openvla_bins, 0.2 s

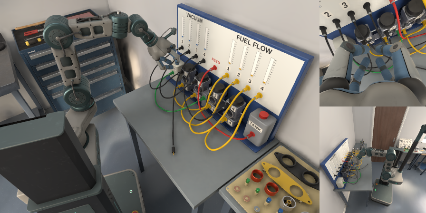R 62 -216 1011, 58 40 71, -41 90 -18, 28, tips 0 -23 157, 23 0 158, 0 24 157, -23 0 157. Base. Camera 800, -7 -72 -70

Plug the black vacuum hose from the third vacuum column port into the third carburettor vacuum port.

124 155 110 132 141 170 45 128 128 128 128 128 128 128 128 128 128 128 128 128 128 128
